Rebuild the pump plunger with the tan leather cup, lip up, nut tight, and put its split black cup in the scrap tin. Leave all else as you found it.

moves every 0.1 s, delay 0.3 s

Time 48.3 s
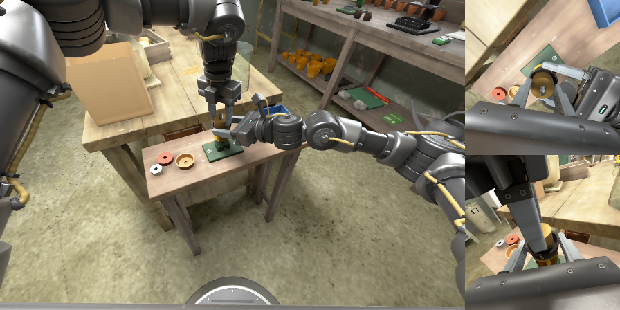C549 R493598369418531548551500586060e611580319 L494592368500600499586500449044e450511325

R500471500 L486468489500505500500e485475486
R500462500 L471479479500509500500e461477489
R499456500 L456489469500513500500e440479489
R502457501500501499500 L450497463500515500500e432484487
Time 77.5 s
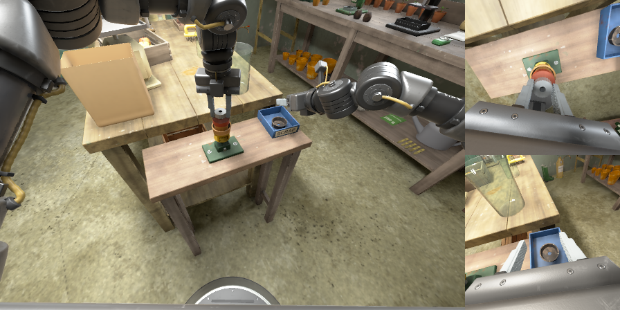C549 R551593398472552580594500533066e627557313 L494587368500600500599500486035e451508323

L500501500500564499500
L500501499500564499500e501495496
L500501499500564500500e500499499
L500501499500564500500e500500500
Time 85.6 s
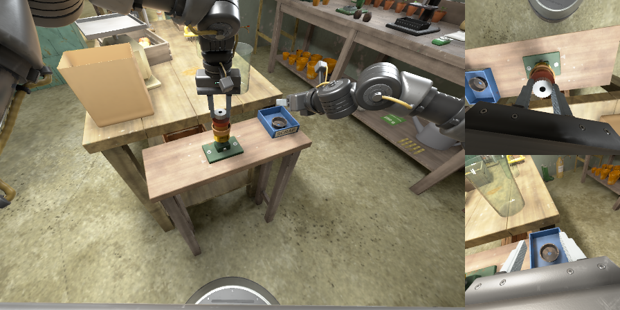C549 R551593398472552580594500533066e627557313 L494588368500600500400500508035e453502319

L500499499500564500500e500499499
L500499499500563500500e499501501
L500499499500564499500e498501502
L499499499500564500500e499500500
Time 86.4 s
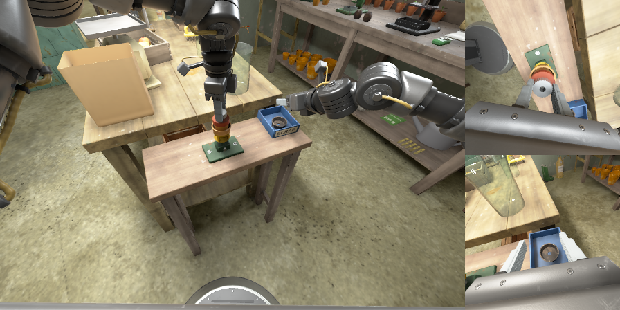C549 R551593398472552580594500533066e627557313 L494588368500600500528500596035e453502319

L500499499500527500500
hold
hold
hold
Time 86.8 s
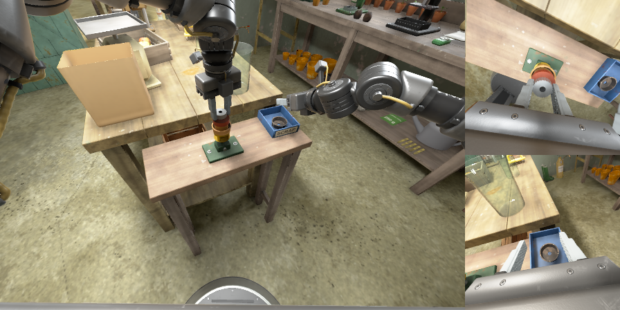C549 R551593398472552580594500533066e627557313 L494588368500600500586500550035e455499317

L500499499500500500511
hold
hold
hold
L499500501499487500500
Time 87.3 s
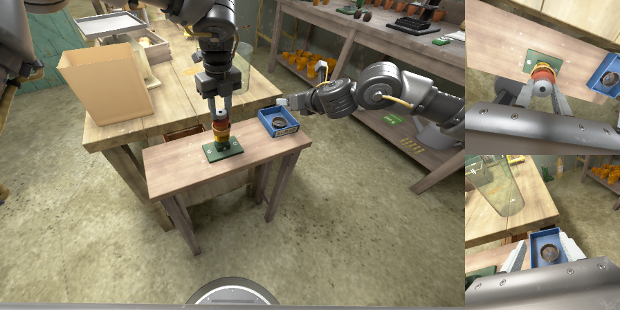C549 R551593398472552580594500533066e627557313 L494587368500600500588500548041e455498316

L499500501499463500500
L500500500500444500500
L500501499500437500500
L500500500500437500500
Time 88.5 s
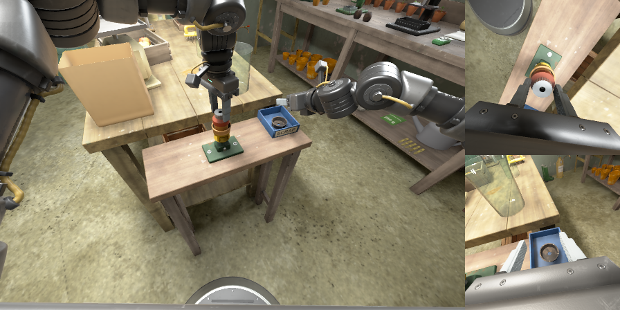C549 R551593398472552580594500533066e627557313 L494588368500600500429500570046e451508323

L500500500500436500500e500500500
L500500500500436500500e501501501
L500500499499436500500e501500500
L500500499499436500500e501500500
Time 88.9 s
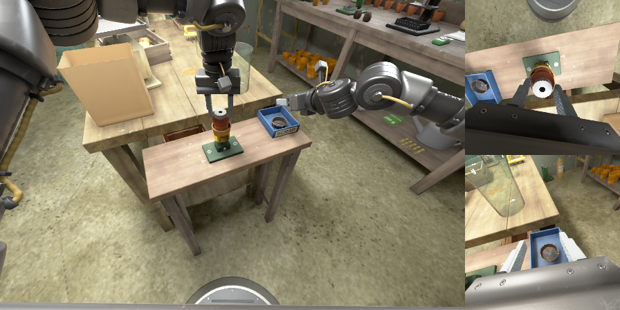C549 R551593398472552580594500533066e627557313 L494587368500600500401500489046e451508323

L500500500500437500500e501499500
L500500500500437501500e500501500
L499500500500436500500e499501501
L500500500500436500500e500500500
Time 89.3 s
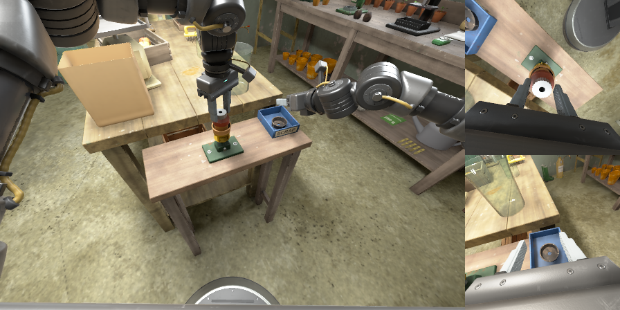C549 R551593398472552580594500533066e627557313 L494588368500600499446500416046e451508323

L500499500500435500500e501498499
L500499499500436500500e501500500
L500500499500436500500e500501501
L499501500499436500500e500501500
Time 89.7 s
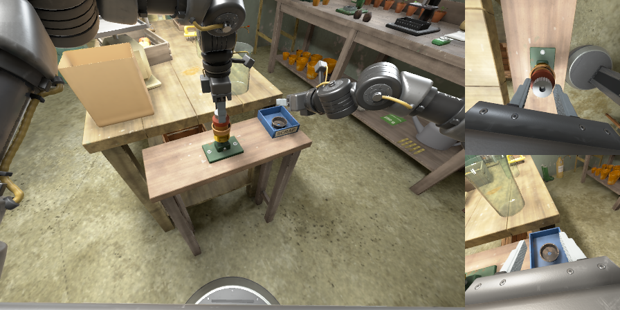C549 R551593398472552580594500533066e627557313 L494588368500600500530500405046e450508323

L499500500500436500500
L500500500500449500460
L500500500500473500460
L499500500500491500460
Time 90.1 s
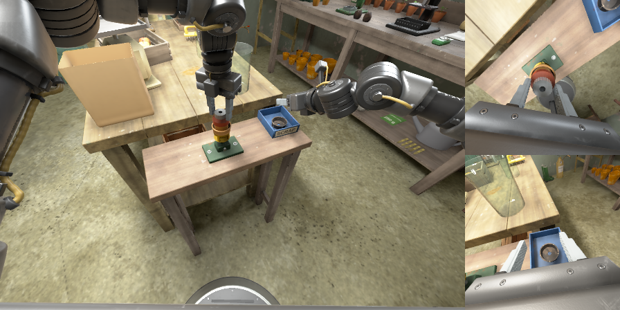C549 R551593398472552580594500533066e627557313 L494588368500600500593500463046e451508323

L500500500500499500465
hold
hold
L500500500500514500500
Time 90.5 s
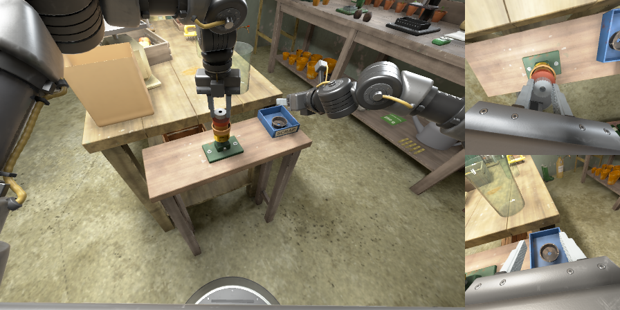C549 R551593398472552580594500533066e627557313 L494587368500600500600500498035e450510324

L500500500500537500500e502489494
L500500500500556500500
L500500500500562500500
L500500500500563500500
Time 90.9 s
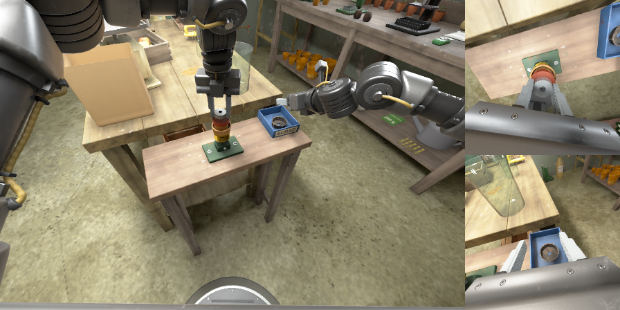C549 R551593398472552580594500533066e627557313 L494587368500600500599500485035e450510324

L500500500500564500500e505486491
L500500500500564500500
L500500499500563499500e500495497
L500500499500564499500e499500500
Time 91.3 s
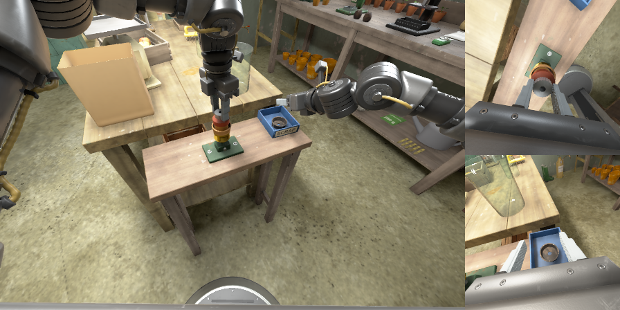C549 R551593398472552580594500533066e627557313 L494588368500600500554500416035e452505321

L501500499500564500500e499502501
L501500499500564500500
L501500499500563499500e500499500
L500500499500564499500e499501501
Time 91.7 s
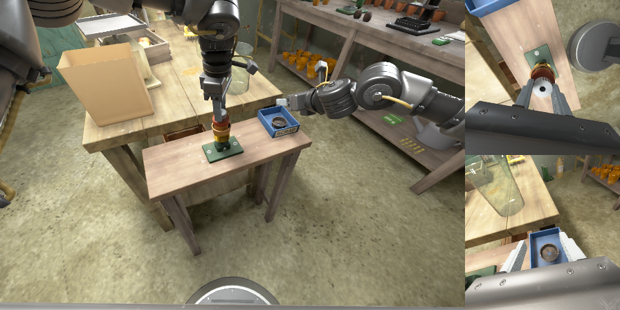C549 R551593398472552580594500533066e627557313 L494588368500600500468500405035e453502319

L500500499500564500500e498502502
L500499499500564500500e499501501
L500499498500564499500e498501502
L500499498500564500500e499500500
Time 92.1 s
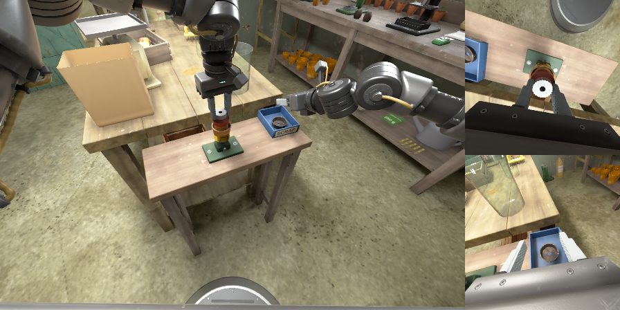C549 R551593398472552580594500533066e627557313 L494588368500600500407500464035e453502319

L500499498500564500500e500500500
L500499498499564500500e501499499
L500499499499564500500e500500499
L500499499500564500500e499499500
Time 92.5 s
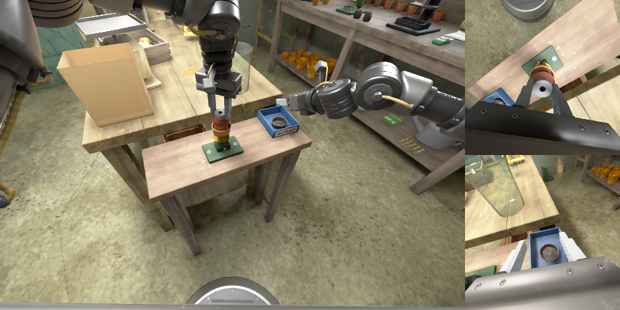C549 R551593398472552580594500533066e627557313 L494588368500600500413500549035e453502319

L499499499500564500500e499500500
L499499499499563500500e500500500
L499499499500564500500e500500500
L499499499500564500500
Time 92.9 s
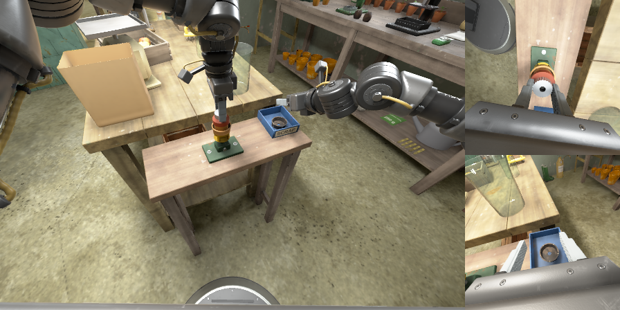C549 R551593398472552580594500533066e627557313 L494588368500600500484500599035e453502319

L499499499500564500500
L499499499500551500500
L500499500500528500500
hold
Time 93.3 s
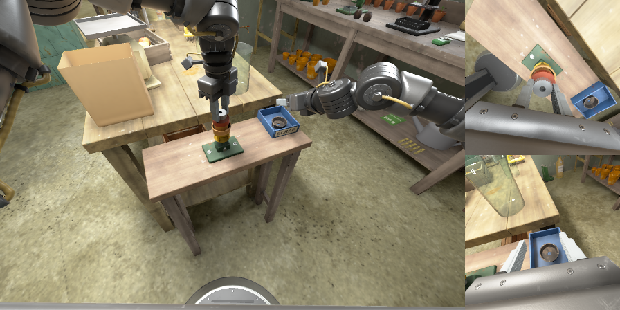C549 R551593398472552580594500533066e627557313 L494588368500600500566500575035e453501318

hold
hold
hold
hold
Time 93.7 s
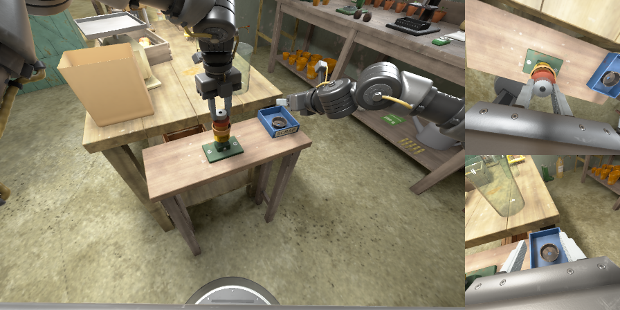C549 R551593398472552580594500533066e627557313 L494588368500600500588500547035e455499317

hold
L500498500
hold
hold
L500498500500500500511
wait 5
L500501499499487500500
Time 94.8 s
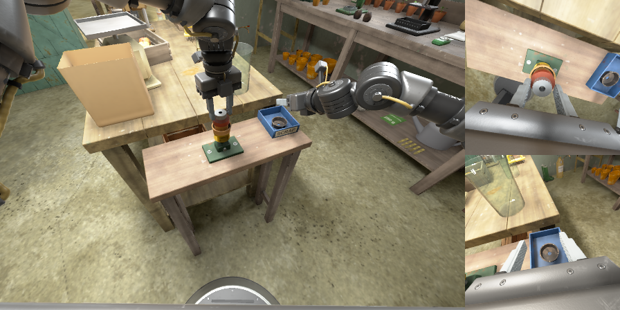C549 R551593398472552580594500533066e627557313 L494587368500600500588500548046e455499317

L500500499499463500500
L500500500500444500500
L499500500500437501500
L499500500500436500500
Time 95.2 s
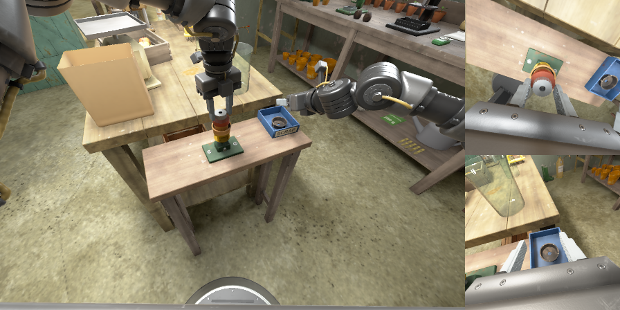C549 R551593398472552580594500533066e627557313 L494588368500600499582500558046e455499317

L500500500500436500500
L500500500500436500500
L500500500500436501500
L500500500500436501500e499507503
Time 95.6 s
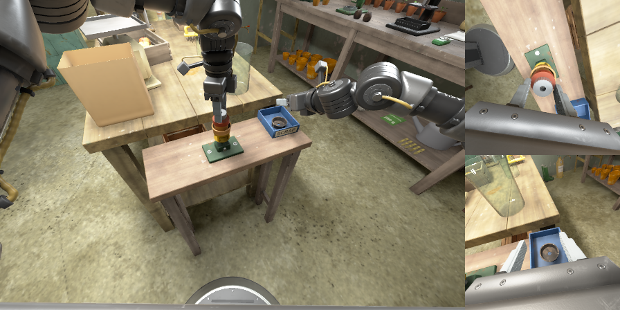C549 R551593398472552580594500533066e627557313 L494588368500600500510500600046e452503320

L500500499500436500500e500501501
L500500499500436500500e500499500
L500500499500436500500e500500500
L500500500500436500500e501499499
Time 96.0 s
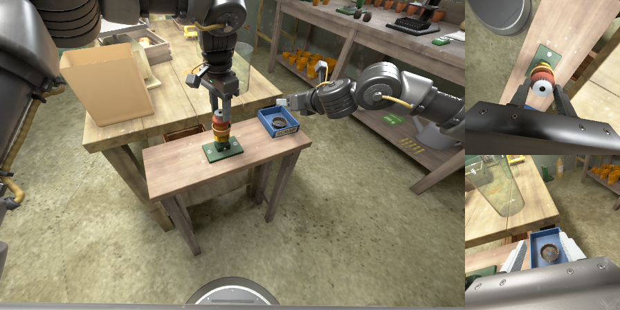C549 R551593398472552580594500533066e627557313 L494588368500600500429500570046e451508323

L500500500500436500500e501498499
L500499500500435500500e500500500
L500500499500436500500e500501501
L499500500500437500500e500501501
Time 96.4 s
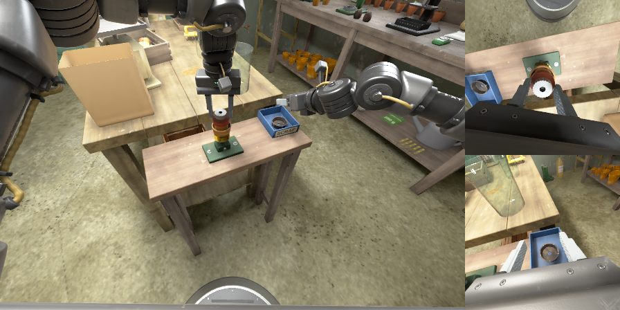C549 R551593398472552580594500533066e627557313 L494588368500600500401500489046e451508323

L499500500499436500500e501500500
L500500500500436500500e501500500
L500500500500436500500e501498499
L500499499500436500500e500499500
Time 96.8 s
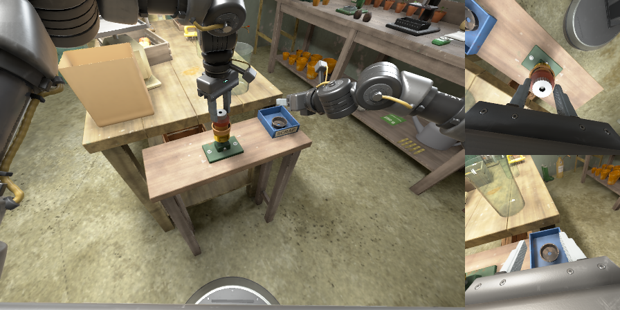C549 R551593398472552580594500533066e627557313 L494588368500600500445500416046e451508323

L500499499500436500500e500501501
L500500500500436500500e500501501
L500500500500435500500e501499499
L500500500500436500500e500502501
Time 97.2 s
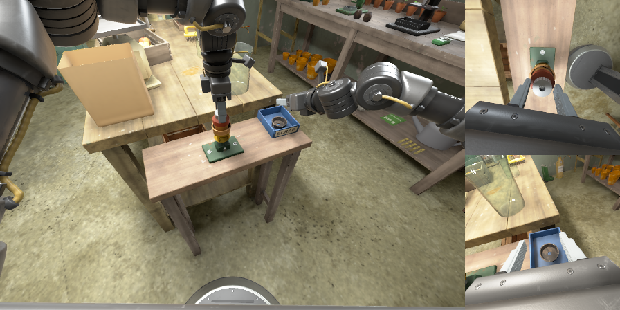C549 R551593398472552580594500533066e627557313 L494587368500600500530500405046e451508323

L500500499500436500500e499503502
L500500500499450500460
L499500500500473500460
L500500500500492500460
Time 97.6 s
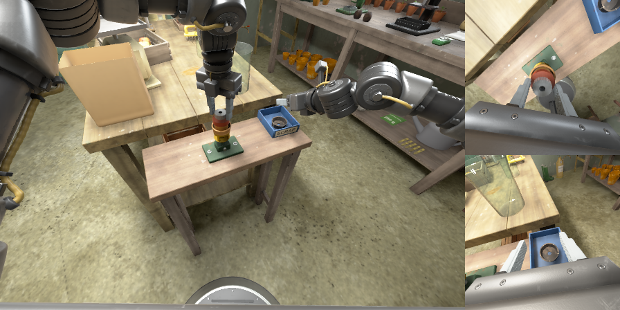C549 R551593398472552580594500533066e627557313 L494587368500600500593500463046e451508323

L500500500500499500460
L500500500500501500490
L500500500500501500490
L500500500500513500490e501494497
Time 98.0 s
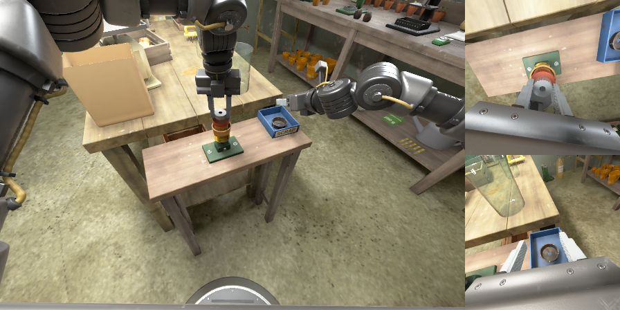C549 R551593398472552580594500533066e627557313 L494588368500600500600500498035e451509324

L500500500500537500500
L500500500500556500500
L500500500500562500500e504487491
L500500500500563499500
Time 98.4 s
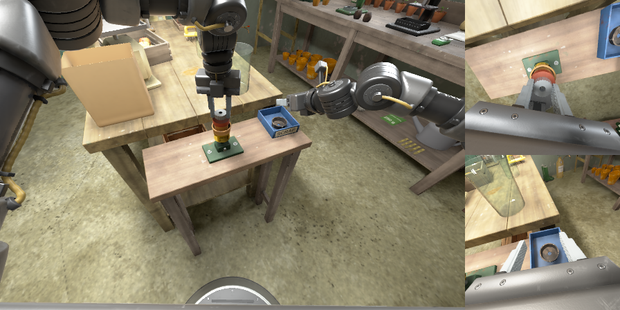C549 R551593398472552580594500533066e627557313 L494588368500600500599500486035e451509324

L500500500500564500500
L500500500500564500500e502494496
L500500499500564500500e500498499
L500500499500563499500e499500500
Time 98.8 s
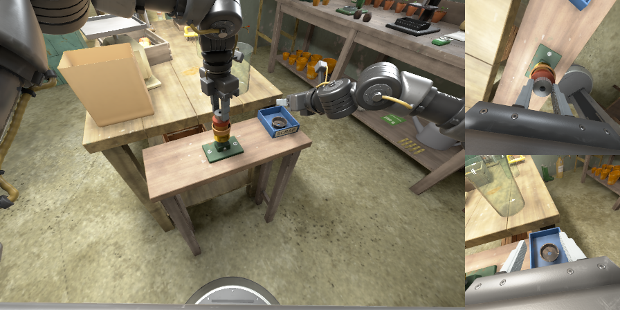C549 R551593398472552580594500533066e627557313 L494588368500600500554500416035e452504320

L500500499500564499500e500500500
L501500499500564499500e500500500
L501500499500565500500e500500501
L500500499500565500500e499501501
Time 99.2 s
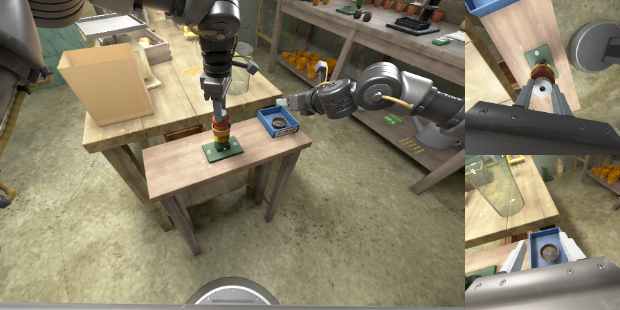C549 R551593398472552580594500533066e627557313 L494588368500600500469500405035e453502319

L500500499500564499500e499501501
L500500499500564499500e499500500
L500500499500564499500e500500501
L500500499500564499500e499500501
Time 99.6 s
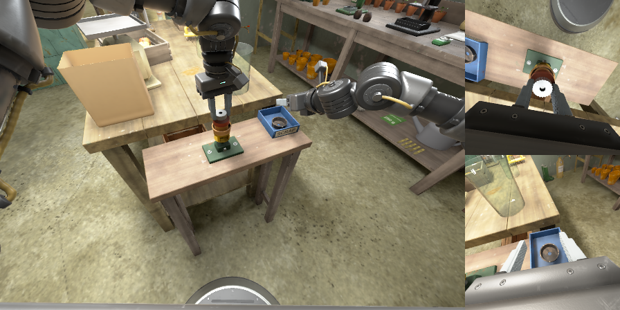C549 R551593398472552580594500533066e627557313 L494588368500600500407500464035e453502319

L500500499500565499500e499500501
L500500499500564499500e499499500
L500500499500564499500e499499500
L500500499500563500500e499501501
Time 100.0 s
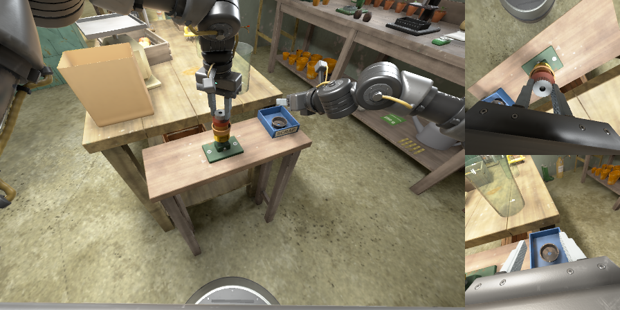C549 R551593398472552580594500533066e627557313 L494588368500600500413500550035e453502319

L500500499500563500500e499502502
L500500499499564500500e499501500
L500500499499565500500e500500499
L500500499499564500500e501498498
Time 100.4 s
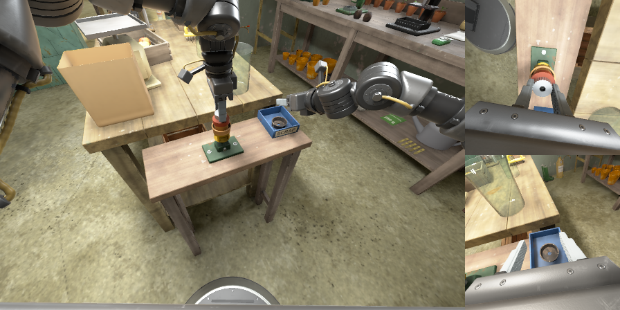C549 R551593398472552580594500533066e627557313 L494588368500600500483500599035e453502319

L500500499499564500500
L500500499500551500500
L500500499500527500500
hold
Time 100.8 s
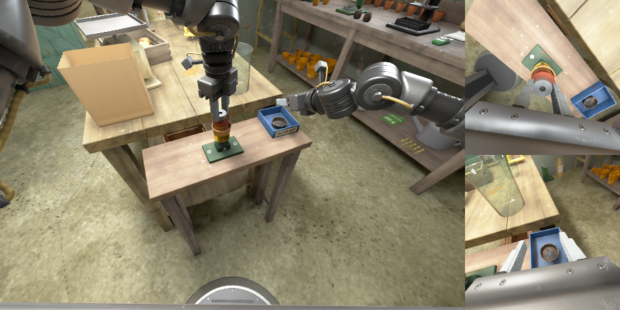C549 R551593398472552580594500533066e627557313 L494588368500600500566500575035e453502319

hold
hold
L500500500499499500511
hold
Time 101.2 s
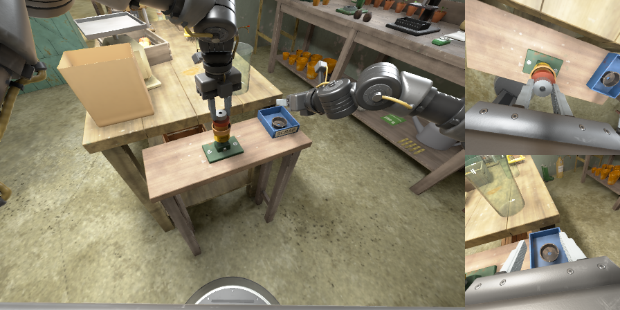C549 R551593398472552580594500533066e627557313 L494588368500600500588500547035e454499317

L500499500500500500500
hold
L500499500500487500500
L500500500500463500500
L499501500500444500500
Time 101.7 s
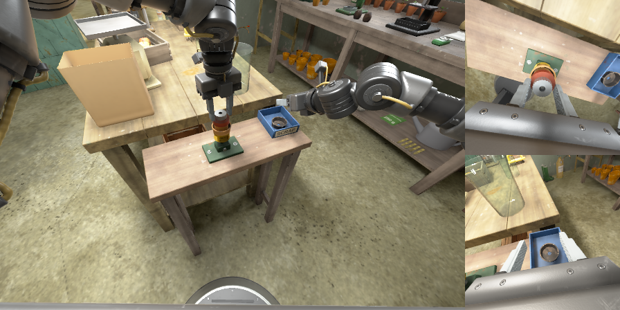C549 R551593398472552580594500533066e627557313 L494588368500600499588500548046e455500317

L499500500500437500500
L499500500500436500500
L500500500500436500500
L500500500500436500500
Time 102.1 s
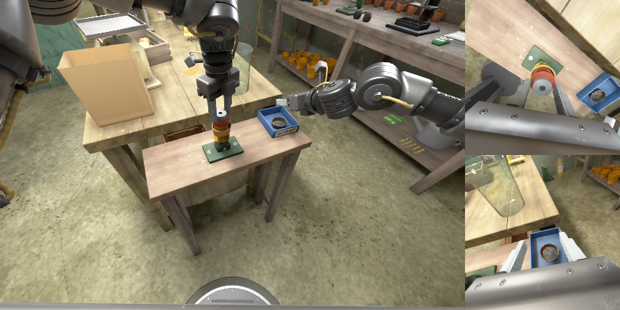C549 R551593398472552580594500533066e627557313 L494588368500600500561500579046e453502319

L500500499499436501500e499510505
L500500500499436501500e502504501
L501500499500437500500e501500500
L500499500500436500500e499500500
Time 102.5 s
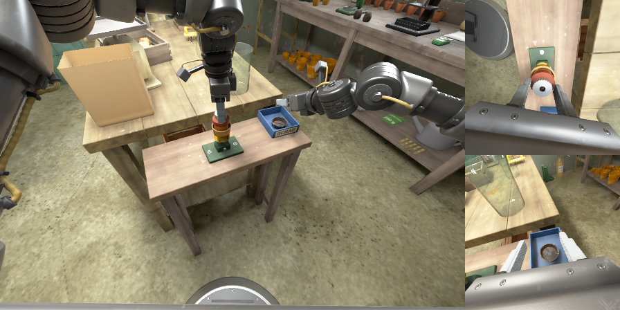C549 R551593398472552580594500533066e627557313 L494588368500600500476500597046e450507323

L500499500500437500500e499500500
L499500500500436500500e501500501
L500500499500436501500e501500500
L500500499500435501500e501500500
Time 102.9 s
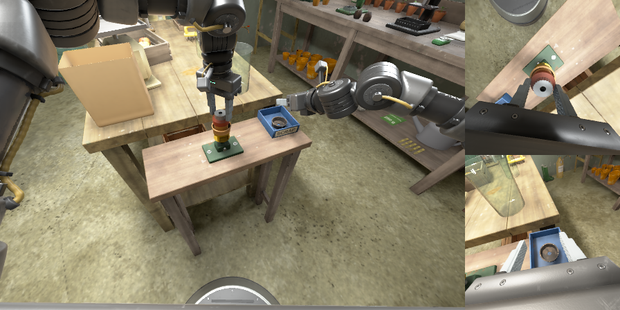C549 R551593398472552580594500533066e627557313 L494588368500600500410500544046e450508323

L500500500500436500500e501499499
L500500500500436500500e500500500
L500500500500436500500e500501500
L500500500500436500500e500500500
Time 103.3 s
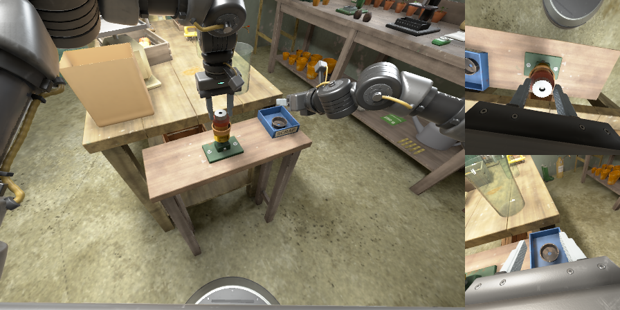C549 R551593398472552580594500533066e627557313 L494588368500600500409500458046e451508323

L500500500500436500500e500499499
L500499500500436500500e500500500
L500500499500437500500e500501501
L500500499499436500500e500500500
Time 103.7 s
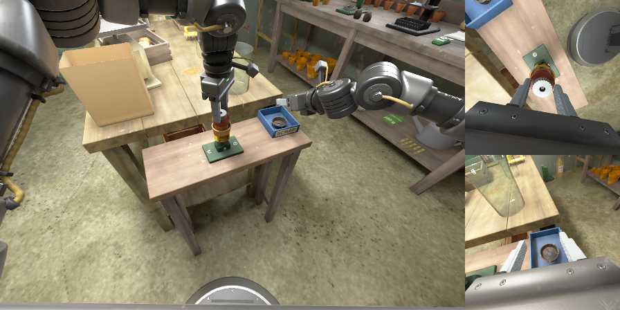C549 R551593398472552580594500533066e627557313 L494588368500600500476500403046e451508323

L499500500499435500500e500500500
L500500500500436500500e500502502
L500500500500436500500e499503502
L500500500500450500460
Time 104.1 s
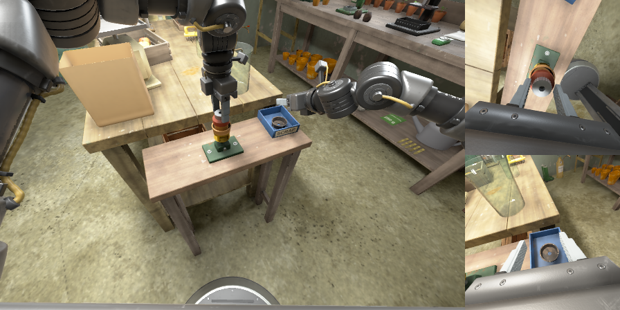C549 R551593398472552580594500533066e627557313 L494588368500600500560500420046e451508323

L499500500500472500460
L500500500500491500460
hold
L500500500500500500490
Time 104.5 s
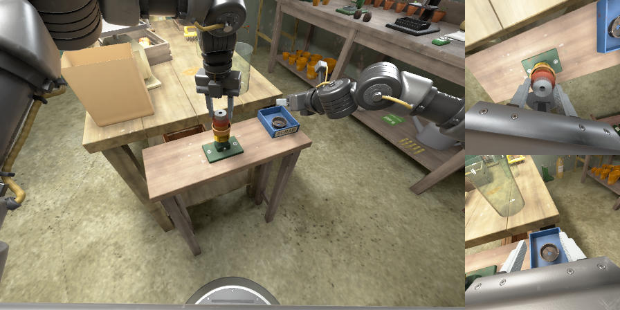C549 R551593398472552580594500533066e627557313 L494588368500600500599500490046e450509324

L500500500500501500490
L500500500500513500490
L500500500500535500500e502490494
L500500500500552500500
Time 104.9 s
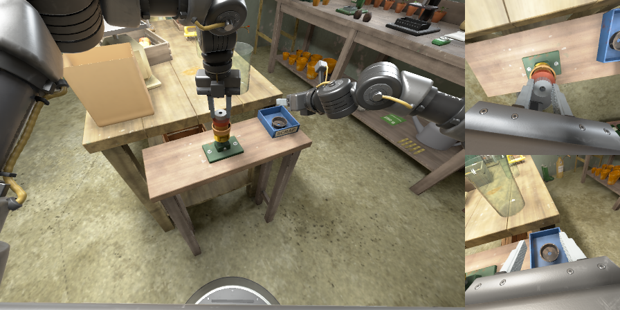C549 R551593398472552580594500533066e627557313 L494588368500600500600500498035e450510324

L500500500500559500500
L500500500500559500500
L500500500500559500500e504487491
L500500500500560499500
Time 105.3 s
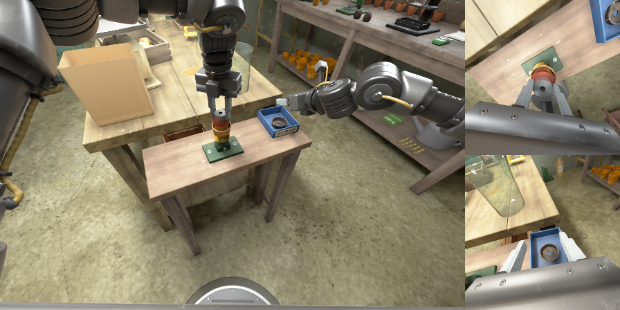C549 R551593398472552580594500533066e627557313 L494588368500600499591500458035e451507322

L500500499500560499500e500495497
L500500499500560499500e499500500
L500500499500560499500e499500500
L500500499500560499500e499500501
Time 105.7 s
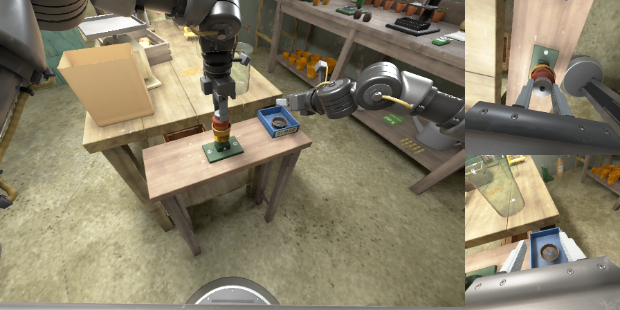C549 R551593398472552580594500533066e627557313 L494588368500600499532500405035e453502319

L500500499500560499500e499501502
L500500499500560499500e499500501
L500500499500560499500e499500500
L500500499500560499500e499501501
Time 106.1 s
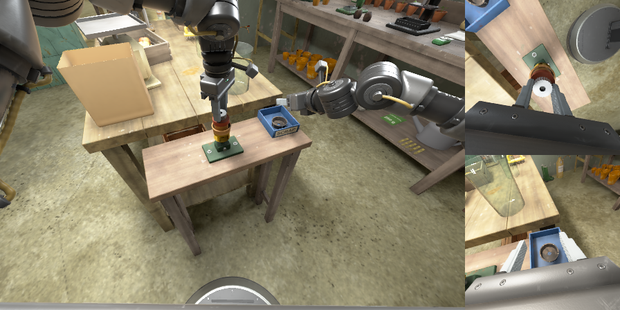C549 R551593398472552580594500533066e627557313 L494588368500600500451499413035e453502319

L500500499500560499500e499501501
L500500499500560499500e499500501
L500500499500559499500e499500501
L500500499500560499500e498501501
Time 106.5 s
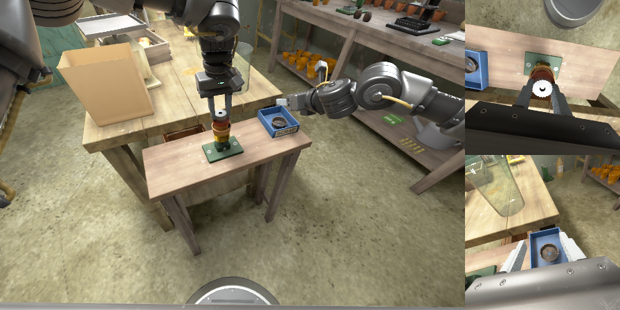C549 R551593398472552580594500533066e627557313 L494588368500600500403500477035e453502319

L500500499500561499500e498501501
L500500499500561499500e499500501
L500500500500562500500e500500500
L501500500500564500490e500500500
